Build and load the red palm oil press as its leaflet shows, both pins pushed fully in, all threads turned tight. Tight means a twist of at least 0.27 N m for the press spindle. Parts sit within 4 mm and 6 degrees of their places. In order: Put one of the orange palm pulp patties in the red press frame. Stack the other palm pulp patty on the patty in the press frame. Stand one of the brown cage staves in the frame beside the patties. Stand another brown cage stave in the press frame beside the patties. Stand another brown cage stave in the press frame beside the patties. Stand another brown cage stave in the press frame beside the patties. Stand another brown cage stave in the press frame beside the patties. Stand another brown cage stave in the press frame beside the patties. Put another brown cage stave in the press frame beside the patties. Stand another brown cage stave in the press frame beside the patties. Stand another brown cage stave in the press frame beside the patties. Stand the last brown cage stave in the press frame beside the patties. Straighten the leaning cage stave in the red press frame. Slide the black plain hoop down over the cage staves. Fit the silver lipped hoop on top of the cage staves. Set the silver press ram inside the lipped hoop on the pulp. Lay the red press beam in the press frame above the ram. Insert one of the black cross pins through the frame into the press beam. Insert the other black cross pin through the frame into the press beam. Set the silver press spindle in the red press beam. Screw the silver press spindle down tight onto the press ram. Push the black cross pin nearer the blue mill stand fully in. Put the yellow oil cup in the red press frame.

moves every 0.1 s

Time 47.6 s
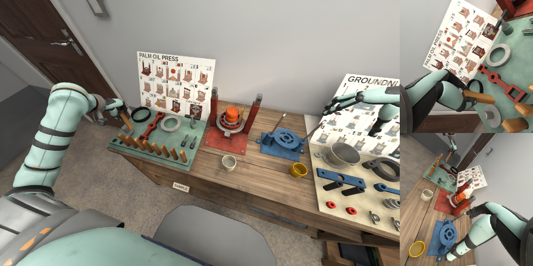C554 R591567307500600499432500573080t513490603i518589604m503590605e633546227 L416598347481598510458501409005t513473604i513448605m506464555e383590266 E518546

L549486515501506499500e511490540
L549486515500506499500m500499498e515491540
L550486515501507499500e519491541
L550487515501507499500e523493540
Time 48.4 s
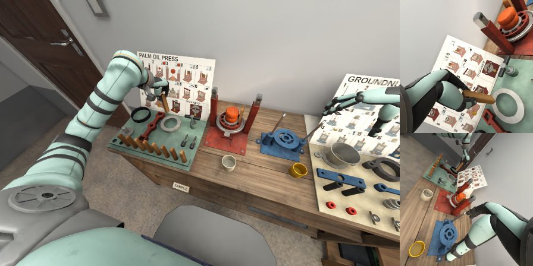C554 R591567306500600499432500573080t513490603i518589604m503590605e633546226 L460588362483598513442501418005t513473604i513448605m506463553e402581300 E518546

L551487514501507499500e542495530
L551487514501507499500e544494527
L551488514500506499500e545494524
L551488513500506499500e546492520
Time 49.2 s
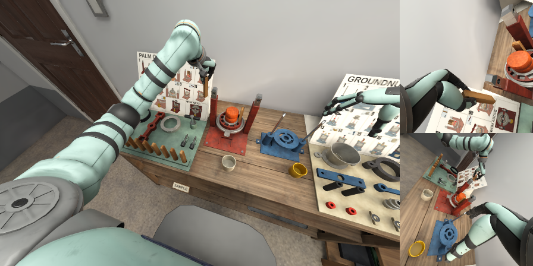C554 R591567306500600499432500573080t513490603i518589604m503590605e633546226 L505578375486598515428501431005t513473604i513448605m506463553e439572320 E518546

L549495487501507499500
L540501481501507499500
L527508479501507499500
L515518483501505499500
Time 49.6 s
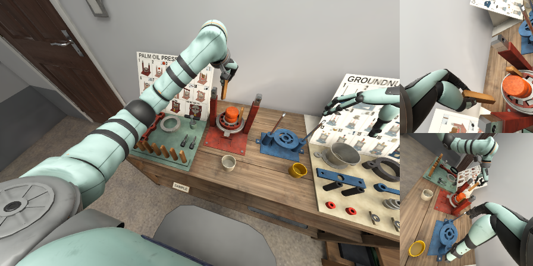C554 R590567306500600499432500573080t513490603i518589604m503590605e632546226 L522579368488598518421501439005t513473604i513448605m506463553e450572320 E518546

L506529491
L501533496
L500532497
L500522498
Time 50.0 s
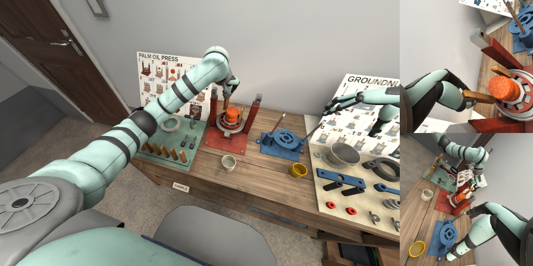C554 R590567306500600499432500573080t513490603i518589604m503590605e633546226 L524593366489598518420502440005t513473604i513447605m506463553e449580316 E518546

L499509499
hold
hold
hold
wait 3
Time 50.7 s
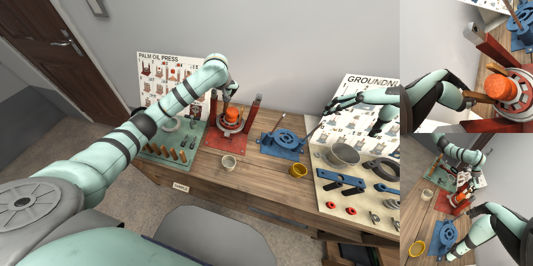C554 R590567306500600499432500573080t513490603i518589604m503590605e632546226 L524596366489598518420502440005t513473604i513448605m506463553e449581316 E518546

L497498499
hold
hold
L499498499
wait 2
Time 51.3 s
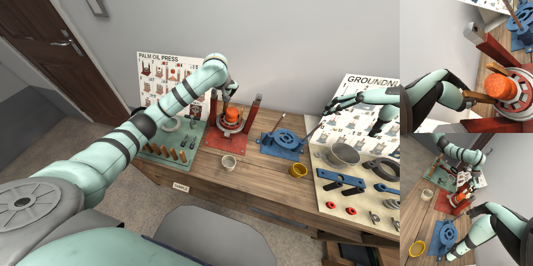C554 R590567306500600499432500573080t513490603i518589604m503590605e632546226 L524596366489598518420502440005t513473604i513448605m506463553e448581316 E518546

L499501498500501499500
L500503498501502499500
L499506498
L499509499
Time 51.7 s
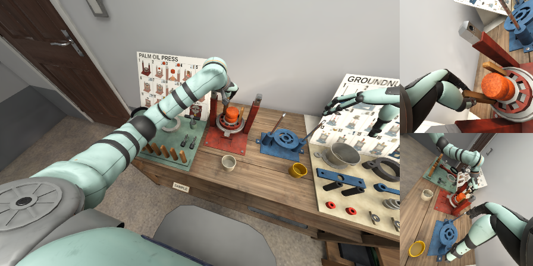C554 R590567306500600499432500573080t513490603i518589604m503590605e632546226 L524599365490598519419503441005t513473604i513447605m506463553e448583315 E518546

L499513499
L499515499
L499509499
L499502499
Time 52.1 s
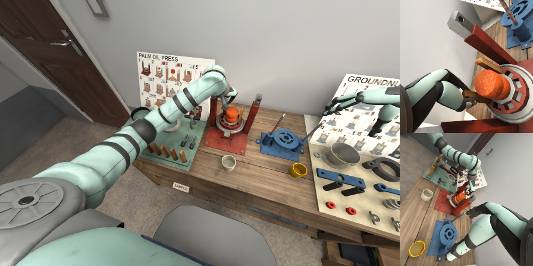C554 R590567306500600499432500573080t513490603i518589604m503590605e632546226 L525604365490598519419503441005t513473604i513447605m506463553e447585314 E518546

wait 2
Lt501490497i502510497
Lt500497499i500503499
Lt500501500i500499500
Lt500501500i500499500
Lt500502500i500498500
Lt500502500i500498500
Lt500506500i500495500m500500501
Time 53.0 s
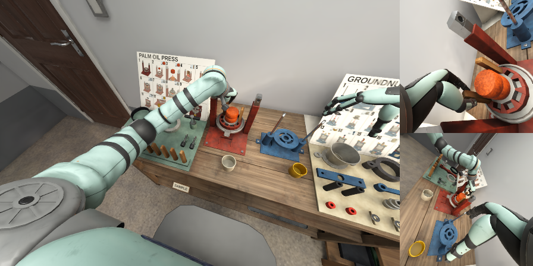C554 R590567306500600499432500573080t513490603i518589604m503590605e632546226 L524604365490598519419503441009t513475604i513445605m506463553e447585314 E518546

Lt500505500i500496500m500501505
Lm500500506
hold
L499496499m499500505
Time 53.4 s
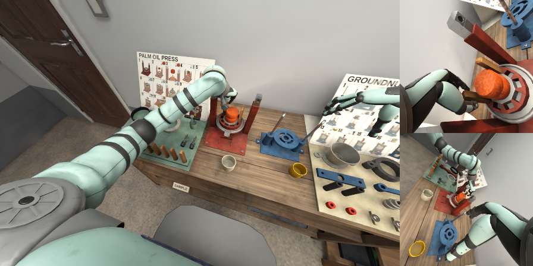C554 R590567306500600499432500573080t513490603i518589604m503590605e632546226 L524604365490598519419503441016t513480604i513441605m506463558e447585314 E518546

L500486497
L500475494t500499500i500501500m500500503
L498474490500504499500m500500502
L493479486498508499500e495497502
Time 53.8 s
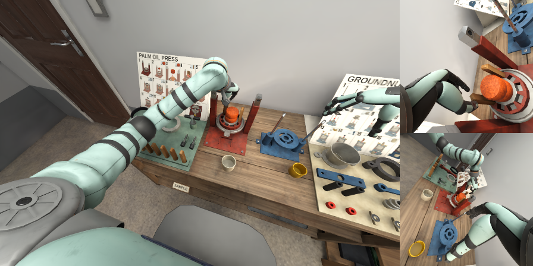C554 R590567306500600499432500573080t513490603i518589604m503590605e632546226 L525596363491598520418504444015t513480604i513441605m505463562e447583315 E518546

L484487478496513500500
L475495471496517500500
L468501467495518500500
L464506465495518500500
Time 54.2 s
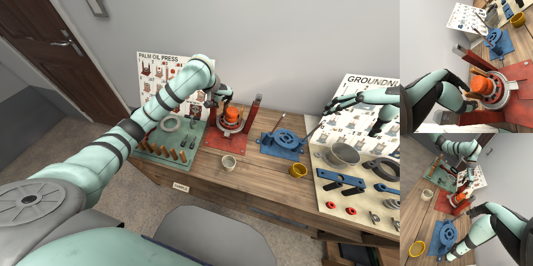C554 R590567306500600499432500573080t513490603i518589604m503590605e632546226 L515593351495599516407501464014t513479604i513441605m505464562e436585313 E518546

L464510464495517500500e463512485
L464511465494517500500e465512483
L464511465494517500500e465509482
L464512465495517501500e465507480
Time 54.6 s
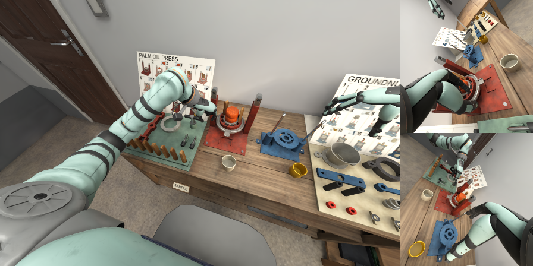C554 R591567306500600499432500573080t513490603i518589604m503590605e633546226 L500598335500599510401501489014t513479604i513441605m505464562e419590305 E518546

L464513466495517501500e466505478
L464513465495517500500e467504476
L465513465495517500500e469503474
L466513467495516500500e472502475
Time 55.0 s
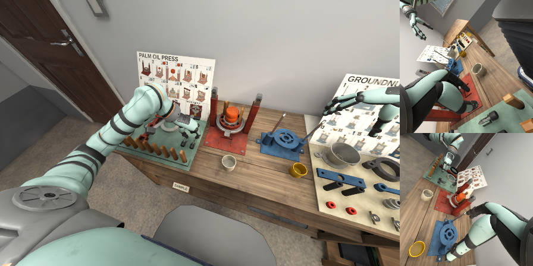C554 R591567306500600499432500573080t513490603i518589604m503590605e633546226 L485604320502600505401501515014t513479604i513441605m505464562e404593294 E518546

L472511472495513501500e477500479
L480508479496510501500e484499485
L489504488
hold
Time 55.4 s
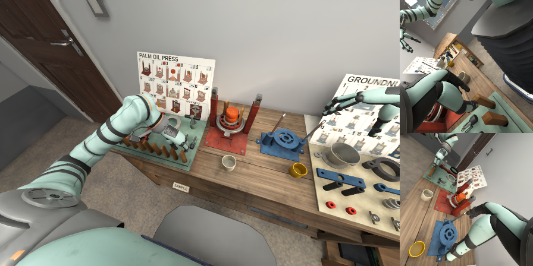C554 R591567306500600499432500573080t513490603i518589604m503590605e633546227 L476608310502600500404502529014t513479604i513441605m505464562e397593286 E518546

hold
hold
L499498500500501500500
L499498499
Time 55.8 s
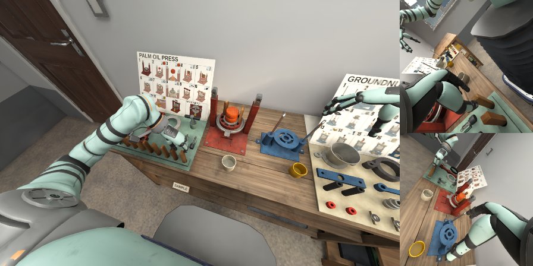C554 R591567306500600499432500573080t513490603i518589604m503590605e633546227 L476608310501600500404501530014t513479604i513441605m505464562e397593286 E518546

hold
L500499499
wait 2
L500499499
L500500499
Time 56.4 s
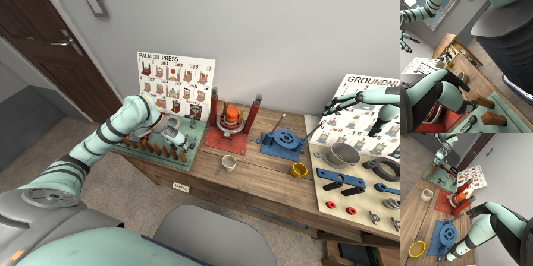C554 R591567306500600499432500573080t513490603i518589604m503590605e633546227 L476608310501600500405502530014t513479604i513441605m505464562e397593286 E518546

hold
hold
hold
L500506499t500498500i500502500
L500513499500499500500t500494499i500506499m500500499
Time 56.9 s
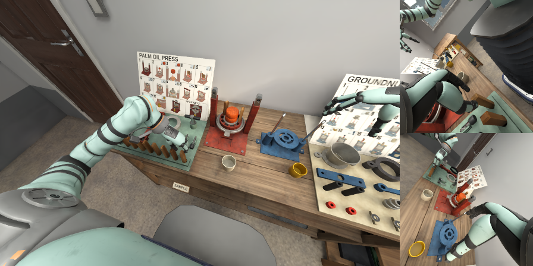C554 R591567306500600499432500573080t513490603i518589604m503590605e633546227 L476610310501600500405502530014t513479604i513442605m505464562e397594286 E518546

L499515499t500499500i500502500m500499500
L499514499t500495499i500505499m500500499
L500508499t500502500i500499500m500500501
hold
